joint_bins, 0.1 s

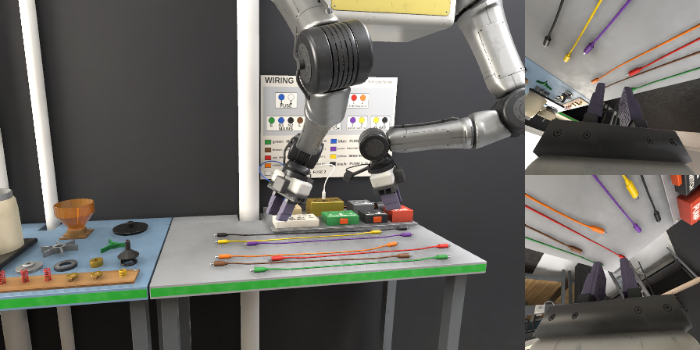R joints -24 20 -63 109 -24 -103 11, 37 -111 128, 2 -40 -92, 80 -54 26, 26. L joints -53 -8 -10 113 -40 -65 -35, 37 207 112, 2 39 -92, -80 -54 -25, 26. Torso joints 665. Base. Camera -770 379 368, 97 -16 -19, -16 -99 0

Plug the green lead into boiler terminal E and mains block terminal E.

128 128 126 124 127 120 123 70 127 128 127 126 118 121 125 70 128 128 128 128
